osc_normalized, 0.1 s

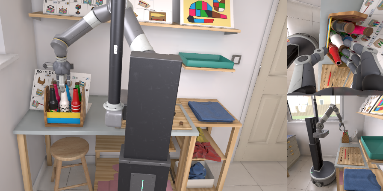R 358 520 285, 20 6 -98, 95 25 21, 45, tips 0 -35 176, 30 33 178, 0 33 175, -30 33 178. Base. Camera -971 51 814, 92 -2 -38, 1 -100 9

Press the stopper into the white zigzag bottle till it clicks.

[-0.001, 0.002, 0.035, 0.000, 0.000, 0.000, 0.41, 0.000, 0.000, 0.000, 0.000, 0.000, 0.000, 0.000, 0.001, 0.007, 0.000, 0.000, 0.000, 0.000, 0.000, 0.000]
